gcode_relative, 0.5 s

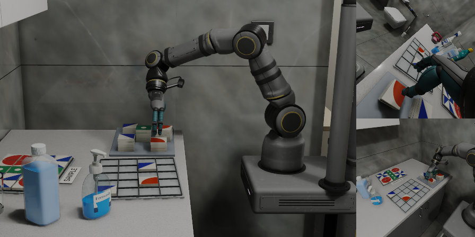R 447 -15 1000, 0 0 -100, 6 100 0, 59, tips 13 3 105, 18 75 105, 3 75 105. Base. Camera 416 1590 1490, -2 -96 -27, -100 2 1

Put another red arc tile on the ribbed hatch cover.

G91 G1 X-9.3 Y-95.2 Z-12.3 A-0.2 B-0.1 C-2.7 S59.7
